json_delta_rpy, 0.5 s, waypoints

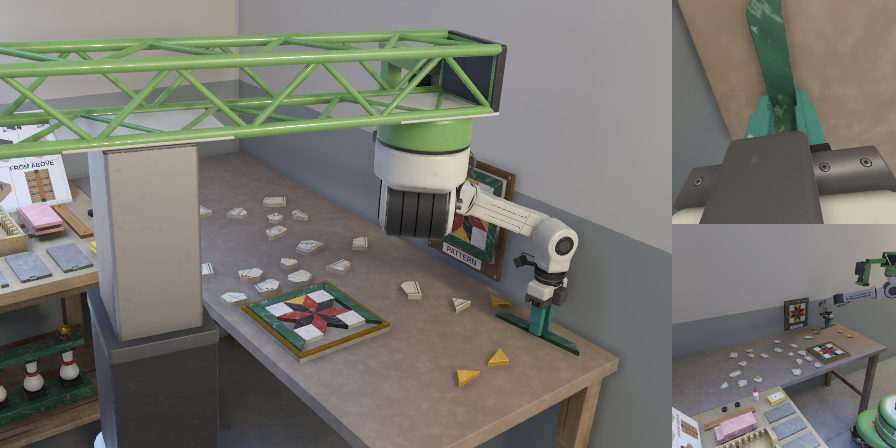R 842 209 21, 0 1 -100, -95 -31 0, 26. Base. Camera -268 -901 897, 42 82 -40, 90 -43 5

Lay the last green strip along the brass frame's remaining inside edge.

{"arm": {"position": {"x": -19.6, "y": 6.2, "z": 37.7}, "rotation": {"roll": 0.0, "pitch": 0.0, "yaw": 4.6}, "grip": 0.00}, "base": {"forward": 0.0, "left": -0.1, "turn_left": 0.0}}
